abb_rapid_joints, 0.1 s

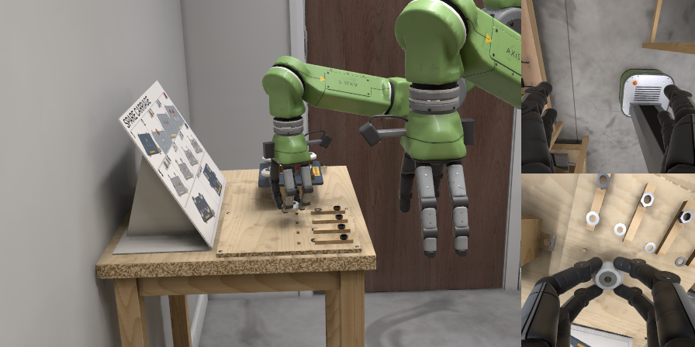R joints -10 12 29 64 132 131 32, 552 -113 869, 0 0 -100, -35 94 0, 12, tips 19 -14 145, 18 14 145, -18 14 146, -18 -15 146. L joints 29 -37 94 61 72 -161 133, 386 364 1009, 0 0 -100, 0 -100 0, 126, tips 18 74 147, 18 -74 147, -18 -74 147, -18 74 147. Torso joints 763. Base. Camera 584 1164 1336, 2 -95 -30, -100 -1 -5
T_ROB_R: MoveAbsJ [-10.0,12.0,28.7,63.8,132.3,131.2,32.0], vmax, fine, tool0;
T_ROB_R: g_MoveTo 11.5;
T_ROB_R: Set_thumb [18.9,-13.6,145.5];
T_ROB_R: Set_index [18.4,14.0,145.4];
T_ROB_R: Set_middle [-18.4,14.0,145.5];
T_ROB_R: Set_ring [-18.4,-14.5,145.6];
T_ROB_L: MoveAbsJ [28.7,-37.3,93.8,61.0,71.7,-161.2,133.0], vmax, fine, tool0;
T_ROB_L: g_MoveTo 126.1;
T_ROB_L: Set_thumb [18.4,74.0,146.6];
T_ROB_L: Set_index [18.4,-74.1,146.5];
T_ROB_L: Set_middle [-18.4,-74.1,146.5];
T_ROB_L: Set_ring [-18.4,74.1,146.5];
Set_torso [763.2];
Set_base [0.0,0.0,0.0];

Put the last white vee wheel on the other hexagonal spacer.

T_ROB_R: MoveAbsJ [-5.8,6.0,37.3,65.7,125.7,140.7,18.6], vmax, fine, tool0;
T_ROB_R: g_MoveTo 0.0;
T_ROB_R: Set_thumb [18.7,-7.6,143.2];
T_ROB_R: Set_index [18.4,5.7,142.6];
T_ROB_R: Set_middle [-18.4,5.2,142.6];
T_ROB_R: Set_ring [-18.4,-4.7,142.2];
Set_base [0.1,0.0,0.0];
